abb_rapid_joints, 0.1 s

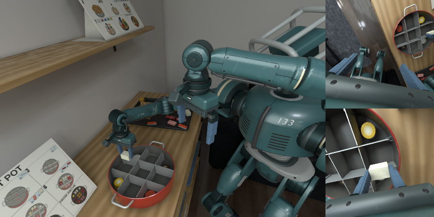R joints 67 47 -49 73 -112 106 -17, 542 -376 108, 0 0 -100, 56 -83 0, 45. L joints 143 -4 -114 61 -32 97 -123, 413 -52 402, 0 0 -100, 0 -100 0, 110. Torso joints 318. Base. Camera 701 256 725, -44 -73 -52, -84 54 -6
T_ROB_R: MoveAbsJ [66.9,46.9,-49.5,73.2,-112.4,106.5,-16.7], vmax, fine, tool0;
T_ROB_R: g_MoveTo 45.1;
T_ROB_L: MoveAbsJ [143.0,-4.1,-114.2,60.7,-32.0,97.5,-123.4], vmax, fine, tool0;
T_ROB_L: g_MoveTo 110.0;
Set_torso [318.1];
Set_base [0.0,0.0,0.0];

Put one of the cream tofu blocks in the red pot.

T_ROB_R: MoveAbsJ [65.4,47.0,-49.8,73.1,-112.6,104.8,-16.9], vmax, fine, tool0;
T_ROB_R: g_MoveTo 43.9;
T_ROB_L: MoveAbsJ [143.0,-4.1,-114.2,60.6,-32.1,97.5,-123.4], vmax, fine, tool0;
